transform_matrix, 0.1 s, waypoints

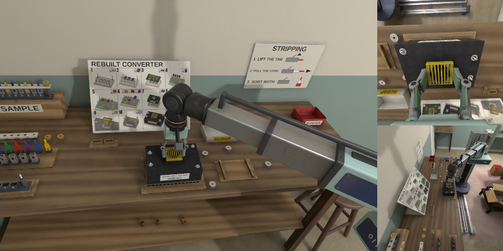R 642 -445 113, 1 0 -100, 100 1 1, 54. Base. Camera 742 155 753, -18 -74 -64, -98 15 9
matrix: -0.014 1.000 0.005 0.642 1.000 0.014 0.002 -0.445 0.001 0.005 -1.000 0.113; gripper: 0.054
base: 0.000 0.000 0.000

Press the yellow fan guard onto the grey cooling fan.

matrix: -0.005 1.000 0.003 0.642 1.000 0.005 0.004 -0.445 0.004 0.004 -1.000 0.107; gripper: 0.044
base: 0.001 0.000 0.000
